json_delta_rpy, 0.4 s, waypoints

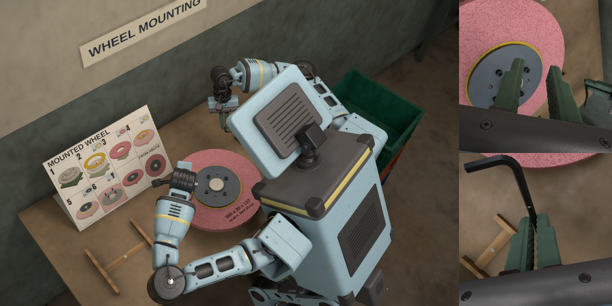R 524 -127 149, -28 18 -94, 73 68 -9, 6. L 454 198 237, 37 -45 -81, 45 -67 59, 26. Base. Camera -183 931 1733, 31 -49 -81, -79 -61 6

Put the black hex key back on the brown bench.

{"right": {"position": {"x": 33.1, "y": -85.5, "z": -6.6}, "rotation": {"roll": -6.9, "pitch": -8.2, "yaw": 13.5}, "grip": 0.00}, "left": {"position": {"x": -1.6, "y": 89.5, "z": 9.9}, "rotation": {"roll": 0.1, "pitch": 0.2, "yaw": -0.1}}, "base": {"forward": -0.1, "left": 0.0, "turn_left": 0.0}}
